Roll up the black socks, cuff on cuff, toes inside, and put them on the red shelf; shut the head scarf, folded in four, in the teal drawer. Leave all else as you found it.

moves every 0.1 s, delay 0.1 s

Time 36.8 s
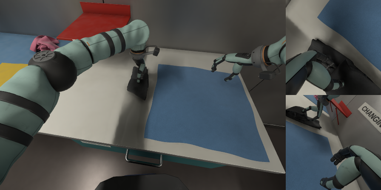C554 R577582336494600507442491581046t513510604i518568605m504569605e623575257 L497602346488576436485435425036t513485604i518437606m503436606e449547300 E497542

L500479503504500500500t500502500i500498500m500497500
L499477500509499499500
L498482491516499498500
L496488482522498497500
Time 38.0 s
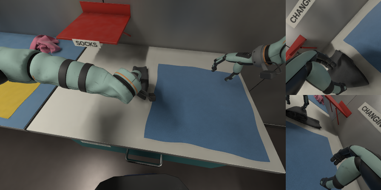C554 R577582336494600507442491581046t513510604i518568605m504569605e623575257 L494597331503597523488524404045t513490604i517432605m503432605e418540297 E497542

L500500497502500500500
hold
L499499499
L499502500501505500500t500501500i500498500m500499500
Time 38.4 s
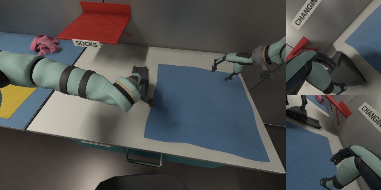C554 R577582336494600507442491581046t513510604i518568605m504569605e623575257 L495597330503596527489528405045t513490604i517432605m503432605e418542297 E497542

L500507502502514499500
L500511503504519499500
L500512504505521498500
L501512503503517498500e484507493
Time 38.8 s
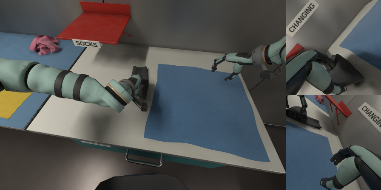C554 R577582336494600507442491581046t513510604i518568605m504569605e623575257 L495601331510595530469532410047t513491604i517430605m503431605e413545296 E497542

L500510500502509499500e494505497
L500507500t500494500i500505500m500505500
hold
L500500501i500505500m500505500
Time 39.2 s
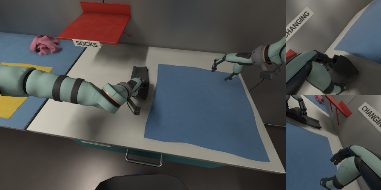C554 R577582336494600507442491581046t513510604i518568605m504569605e623575258 L496605332515594531459534415046t513490604i517431605m503432605e409548294 E497542

Lt500496500i500505500m500505500
L500499500t500496500i500505500m500505500
L500499501i500505500m500505500
Lt500496500i500506500m500505500
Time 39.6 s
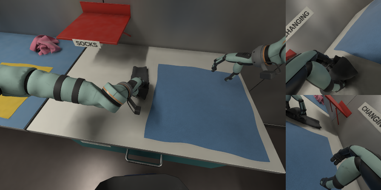C554 R577582336494600507442491581046t513510604i518568605m504569605e623575258 L496605333515594531459534415033t513484604i517437606m503438605e409548294 E497542

L500499501t500496500i500506500m500505500
Li500506500m500505500
L500499500t500496500i500506500m500506500
L500499501t500496500i500507500m500506500
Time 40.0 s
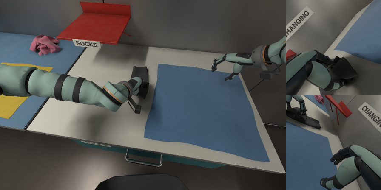C554 R577582336494600507442491581046t513510604i518568605m504569605e623575258 L497605334515594531459534415026t513481605i517443606m503442606e410548294 E497542

Lt500495500i500507499m500506499
L500499500t500495500i500508499m500507499
L500500500t500495500i500508499m500507499
L500495505497498501500t500494500
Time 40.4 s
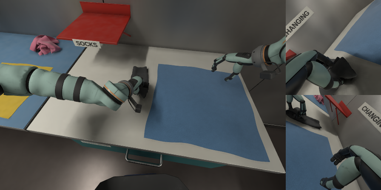C554 R577582336494600507442491581046t513510604i518568605m504569605e623575258 L497605335515594531459534415017t513478605i518448606m503447606e410548294 E497542

L499487512494495501500t500494499i500508499m501506499
L499479519490492502500t500492499i500508499m501501499
L499473526486489503500t500492499i500507499
L499472532483487503500t500498500i500507499
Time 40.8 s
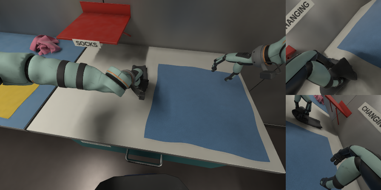C554 R577582336494600507442491581046t513510604i518568605m504569605e623575257 L497599341510597521467523409011t513475605i518453606m504450605e413542296 E497542

L498475537481485503500t500496499i500505499
L497484540480483504500t501488497i499509497m500504499
L498498541479483504500t502479493i498513495m500507498
L498510537481484503500t503475491i498516493m500508497
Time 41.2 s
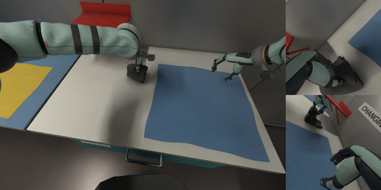C554 R577582336494600507442491581046t513510604i518568605m504569605e623575258 L496592355504600496486497401010t512475605i518455606m504450605e426532298 E497542

L498519530485487503500m500507497
L498521521489491502500t504476491i499516493
L498521513493494502500
L498515506497496501500t505479493i500512495m500503499
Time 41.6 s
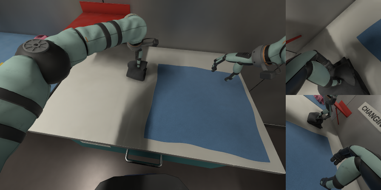C554 R577582336494600507442491581046t513510604i518568605m504569605e623575257 L496600369503595470506470405007t510474605i517457606m504453604e448541300 E497542

Lt503493497i500497499m500493500
L498501498t503509499i500483501m500486501
L498499498t502516500i499477500m500482501
L498494499t502500500i500495499m500500501
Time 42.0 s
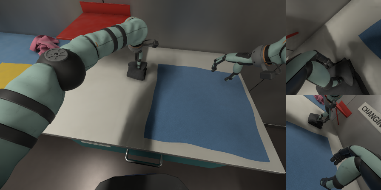C554 R577582336494600507442491581046t513510604i518568605m504569605e623575257 L496602371503595469509469405012t511474604i518451606m504447605e455545299 E497542

L498487500t501501500i500498498m499500500
L499480499501501500500t501502500i500497499m500497500
L498475497503503500500t500512500i500488500m500488500
L497477493507506500500t500517500i500483500m500483500
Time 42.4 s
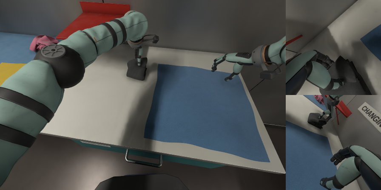C554 R577582336494600507442491581046t513510604i518568605m504569605e623575257 L495596371503595470508470405030t513482605i518439605m503439606e455543299 E497542

L497485485512511500500t500519500i500482500m500482500e456478502
L497491478514514499500t500518499i500482499m500482499
L497493476514515498500t500516498m500484499
L497494478514514499500i500493499
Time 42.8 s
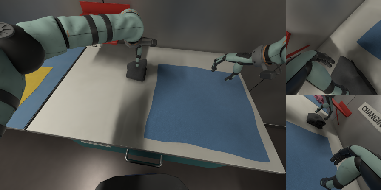C554 R577582336494600507442491581046t513510604i518568605m504569605e623575257 L495591365499599488491488401073t513503605i518417605m503418606e438533300 E497542

L498496484510510499500i500495499m500495500
hold
hold
L500499499
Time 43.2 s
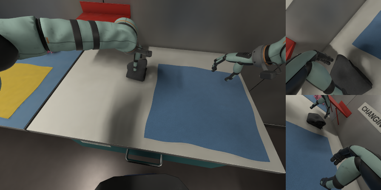C554 R577582336494600507442491581046t513510604i518568605m504569605e623575257 L494590361500600500480500402081t513510603i518411604m503410605e427530298 E497542

hold
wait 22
Li500499500
Lt500505498i500493497m500496498
Lt498512494i500486492m500489494
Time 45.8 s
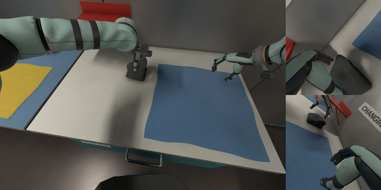C554 R577582336494600507442491581046t513510604i518568605m504569605e623575257 L494590361500600500480500402081t513511603i518410604m503410605e427531298 E497542

Lt499517489i500480487m500484490
Lt499516488i500486489m500484488
Lt501510491i500489491m500488491
Li500494493
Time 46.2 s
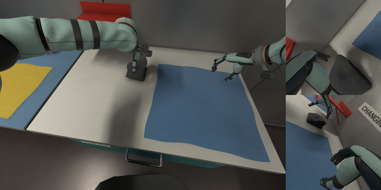C554 R577582336494600507442491581046t513510604i518568605m504569605e623575257 L494590361500600500480500402081t512525595i518394595m503396596e427531298 E497542

Li500498497
Lt501501499
L498507504500498500500
L495524514500494500500
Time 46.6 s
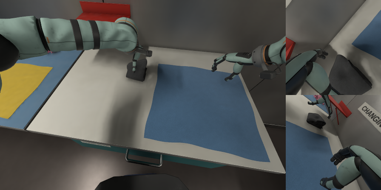C554 R577582336494600507442491581046t513510604i518568605m504569605e623575257 L494590361500600500480500402081t513531589i518390590m503389591e427531298 E497542

L495535515500494500500
L497538507
L498532501
L499521498
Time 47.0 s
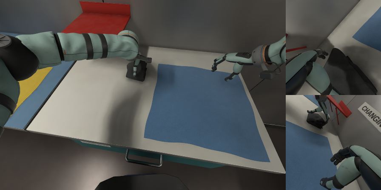C554 R577582336494600507442491581046t513510604i518568605m504569605e623575257 L493604366500600499486499401081t513531589i518390590m503389591e431540300 E497542

L499510498t500495504i500505504m500506504
hold
L499498499i500505504m500506504
L499497499t500498503i500505504m500505504
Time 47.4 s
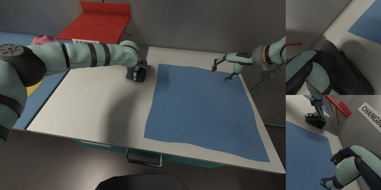C554 R577582336494600507442491581046t513510604i518568605m504569605e623575257 L493610366500600499486499401081t513530590i518392592m503392593e432544300 E497542

L499496499t500498502i500505504m500505504
Li500505504m500505504
L499496498t500497502i500506504m500505504
L499496498t500496502i500506504m500506503
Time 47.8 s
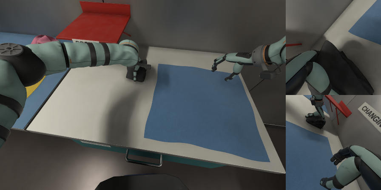C554 R577582336494600507442491581046t513510604i518568605m504569605e623575257 L493609366500600499486499401081t513526594i518399597m503399599e432543300 E497542

L499496499t499496503i500506504m500506504
Lt499496503i500506504m500506503
L499497499t500495503i500507504m500505503
L499497498i500508504m500506503
